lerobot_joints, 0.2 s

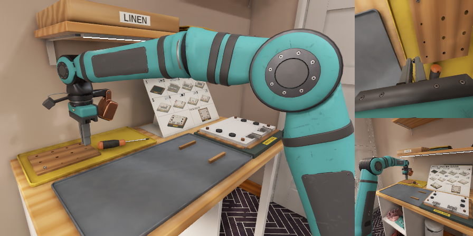R joints -50 18 79 0 83 107, 560 602 82, 0 0 -100, 83 55 0, 8. Base. Camera -92 430 352, 94 -18 -30, -19 -98 1
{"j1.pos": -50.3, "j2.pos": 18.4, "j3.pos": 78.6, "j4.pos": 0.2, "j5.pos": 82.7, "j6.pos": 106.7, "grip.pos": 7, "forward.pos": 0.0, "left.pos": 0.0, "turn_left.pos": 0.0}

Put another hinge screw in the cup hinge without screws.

{"j1.pos": -46.0, "j2.pos": 13.2, "j3.pos": 85.1, "j4.pos": -0.1, "j5.pos": 81.7, "j6.pos": 102.5, "grip.pos": 0, "forward.pos": 0.1, "left.pos": -0.1, "turn_left.pos": 0.0}
